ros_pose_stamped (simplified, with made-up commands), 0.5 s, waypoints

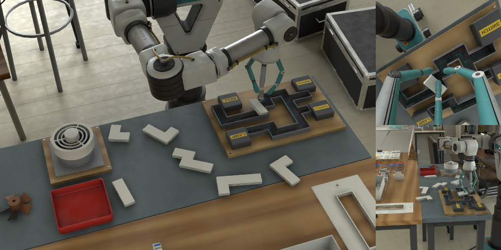R 307 172 62, -1 0 -100, 85 53 -1, 28, tips 0 -21 199, 17 10 199, -17 10 199. Camera 1679 -414 1372, -69 17 -70, 27 96 -3
pose: {position: {x: 0.3069, y: 0.1720, z: 0.0624}, orientation: {x: -0.486, y: -0.874, z: 0.002, w: 0.003}}
gripper: {position: 0.0276}
thumb: {thumb_x: 0.0000, thumb_y: -0.0210, thumb_z: 0.1991}
index: {index_x: 0.0172, index_y: 0.0101, index_z: 0.1990}
middle: {middle_x: -0.0170, middle_y: 0.0100, middle_z: 0.1991}

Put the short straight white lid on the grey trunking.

pose: {position: {x: 0.3245, y: 0.1587, z: 0.0741}, orientation: {x: -0.430, y: -0.902, z: -0.028, w: -0.013}}
gripper: {position: 0.0503}
thumb: {thumb_x: 0.0000, thumb_y: -0.0337, thumb_z: 0.1994}
index: {index_x: 0.0295, index_y: 0.0169, index_z: 0.1993}
middle: {middle_x: -0.0290, middle_y: 0.0166, middle_z: 0.1993}
